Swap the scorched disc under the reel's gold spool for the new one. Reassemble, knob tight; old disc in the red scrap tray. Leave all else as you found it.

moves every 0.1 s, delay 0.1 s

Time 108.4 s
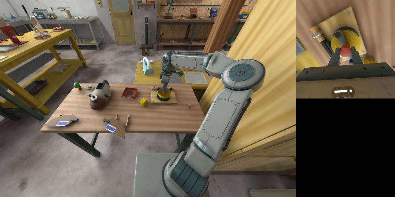C546 R532622392501600501457501410030e577546315

R500500499499564502500e482494504
R500500499499564502500
R500500499500563502500
R500500499500563502500e483497504
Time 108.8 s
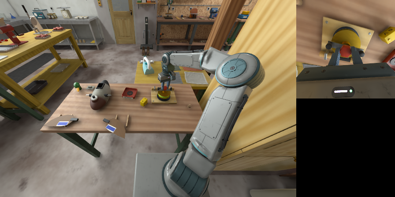C546 R532622392501600500403501477030e569540313

R500500499500563502500
R500500499501564502500
R500501500501564502500e486500505
R500501500501563501500
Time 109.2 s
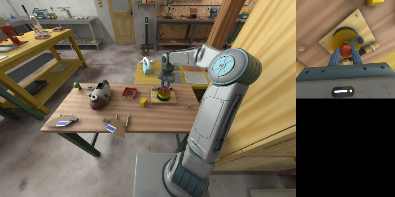C546 R532622392501600499421501562030e560536311

R501501500501563501500
R501501499501563501500e487500506
R501501499501564500500
R501501499501564500500
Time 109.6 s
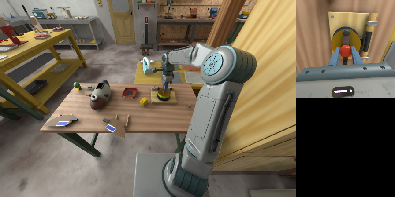C546 R532622392500600499510501600030e553534310

R501501499501564500500e488502506
R501501499501552500500
R501501499501529500500
R501501499501511499500
